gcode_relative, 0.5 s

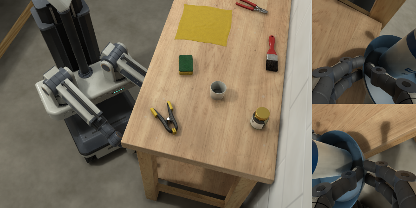R 496 112 319, 22 58 -79, 42 -78 -46, 0, tips 0 -8 145, 12 6 146, -12 6 146. L 500 243 322, 49 -55 -68, -49 -82 30, 0, tips 0 7 145, 12 -6 146, -12 -7 147. Camera 1252 -171 2086, -48 24 -84, 49 87 -3

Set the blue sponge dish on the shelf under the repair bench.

T1 G91 G1 X-28.4 Y110.9 Z6.8 A0.1 B-0.3 C8.8 S0.0
T2 G91 G1 X-46.8 Y109.9 Z6.9 A0.3 B-0.1 C8.9 S0.0
